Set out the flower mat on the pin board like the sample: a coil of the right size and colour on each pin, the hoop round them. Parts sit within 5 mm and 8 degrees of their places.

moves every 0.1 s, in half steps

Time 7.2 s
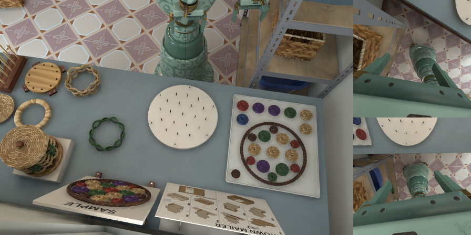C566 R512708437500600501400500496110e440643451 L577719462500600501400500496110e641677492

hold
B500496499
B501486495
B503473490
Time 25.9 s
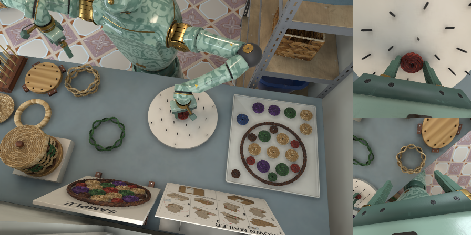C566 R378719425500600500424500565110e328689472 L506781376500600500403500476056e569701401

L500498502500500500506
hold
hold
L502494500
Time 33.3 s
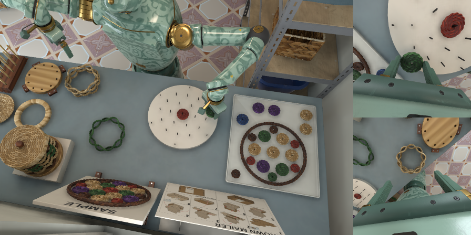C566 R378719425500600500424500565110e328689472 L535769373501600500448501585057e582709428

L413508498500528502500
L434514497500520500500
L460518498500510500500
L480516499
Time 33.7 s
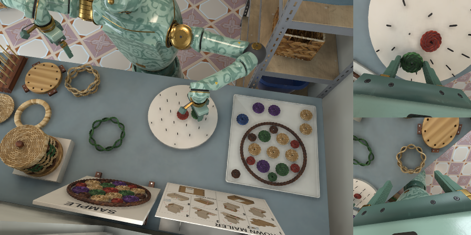C566 R378719425500600500424500565110e328689472 L521772372501600500461500592057e579717414

hold
hold
hold
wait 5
L498500502
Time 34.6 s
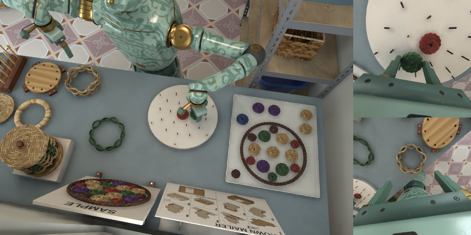C566 R378719425500600500424500565110e328689472 L520773372500600500461500592057e579718414

L498502502
L500506502
L500510502
L500512502
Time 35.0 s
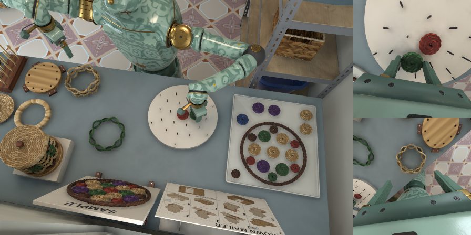C566 R378719425500600500424500565110e328689472 L520774372500600500461500592057e579718414

L500512500
L500510500
L500510502
L500510502
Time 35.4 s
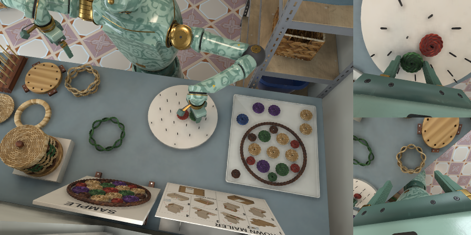C566 R378719425500600500424500565110e328689472 L520777372500600500461500592057e579718413

L500510500
L500510500
L500510500
L502512502
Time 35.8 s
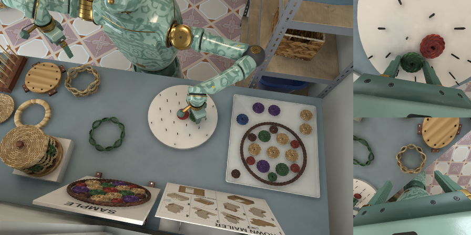C566 R378719425500600500424500565110e328689472 L520779372500600500461500592057e579719413

L502512502
hold
L500494500
hold
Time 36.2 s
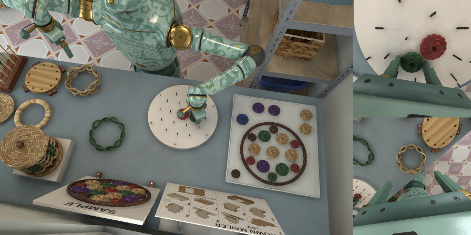C566 R378719425500600500424500565110e328689472 L520780372500600500461500592057e579719413

hold
L500500502
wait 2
L500498500500500500510
L500498500500500500505
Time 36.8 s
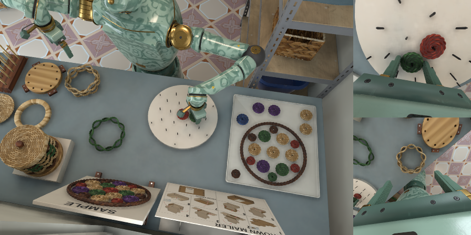C566 R378719425500600500424500565110e328689472 L520780372500600500461500592062e579719413

hold
hold
L502492502
L502474502
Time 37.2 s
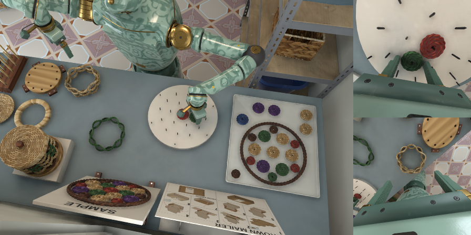C566 R378719425500600500424500565110e328689472 L520779373500600500461500592062e579719413

L511456495500498500500
L529444484500494500500
L553450469500490500500
L575470458500486500500
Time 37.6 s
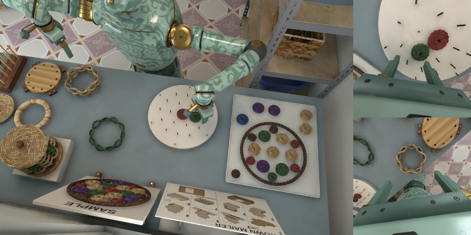C566 R378719425500600500424500565110e328689472 L528768368500600500456500590062e580715417

L588488450500482500500
L590496448500480500500
L590500448500480500500e501502504
L590502448500480500500e501512496
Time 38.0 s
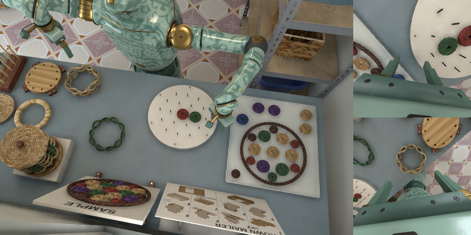C566 R378719425501600500424500565110e328689472 L547768357499600500444499583062e581713420

L590500448500478498507
L590500448500478498500
L592502446498478498500
L592502446498480498500
